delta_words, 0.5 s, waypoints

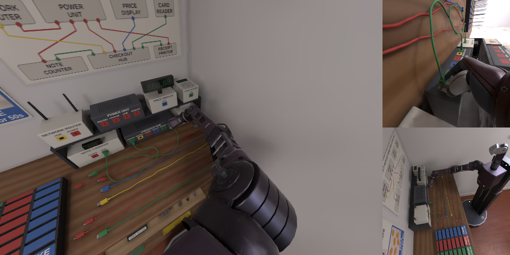R -124 576 594, -40 72 57, -80 4 -61, 2, tips 14 30 103, 13 52 106, 6 37 53, -9 36 47, -18 35 43. Base. Head -52 45. Camera 623, 0 71 71, 100 0 0

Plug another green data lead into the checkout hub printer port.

R left 2 up 1 away 5 cw 1 close 2t501530484i507464479m500500500r501499501l500500500 B500499500 E501500
